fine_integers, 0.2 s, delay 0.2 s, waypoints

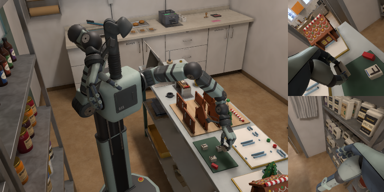R 482 -286 624, 60 29 -74, 26 -95 -16, 81, tips 13 -10 103, 18 89 104, 3 90 105, -11 90 102. L 567 308 85, 2 -21 -98, -97 23 -7, 18, tips 12 -18 104, 12 -59 105, 6 -37 53, -8 -35 48. Base. Camera 1103 -620 1048, -68 52 -53, 63 77 -6
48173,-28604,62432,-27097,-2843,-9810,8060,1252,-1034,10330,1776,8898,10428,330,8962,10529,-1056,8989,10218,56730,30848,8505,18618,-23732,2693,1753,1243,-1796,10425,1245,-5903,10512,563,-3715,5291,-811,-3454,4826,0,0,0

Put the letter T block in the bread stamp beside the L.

48231,-28498,62410,-27092,-2845,-9809,8060,1251,-1032,10330,1776,8896,10428,329,8961,10529,-1056,8988,10219,54361,35165,11126,22637,-21970,3514,231,1363,-3443,10025,1466,-4314,10106,565,-3727,5291,-808,-3463,4818,34,2,-2
